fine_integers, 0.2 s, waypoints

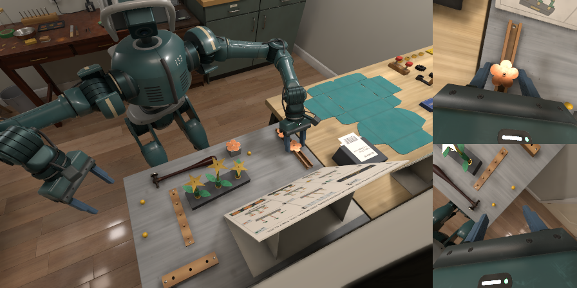R 379 -360 192, 27 23 -94, 65 -76 0, 74. L 544 292 20, 40 -11 -91, -25 -97 1, 59. Base. Camera 749 -252 694, -49 36 -79, 62 78 -2
37869,-35969,19164,-27925,-10233,-5095,7416,54355,29248,2002,29881,-3791,6502,5940,0,0,0

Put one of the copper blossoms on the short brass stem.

37851,-35978,19157,-27935,-10394,-5060,7489,54312,29268,2105,29875,-4013,6595,4778,-20,6,-1
